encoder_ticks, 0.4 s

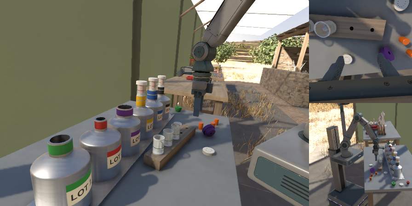R joints -25 24 -9 125 6 33 -21, 435 114 139, -3 -1 -100, 53 -84 0, 70. Torso joints 517. Base. Camera 16 622 338, 79 -55 -27, -56 -83 6
1760,2316,1940,3475,2121,2426,1807,70,517,0,0,2048

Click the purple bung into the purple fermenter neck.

1818,2352,1897,3416,2157,2550,1863,70,517,0,0,2048
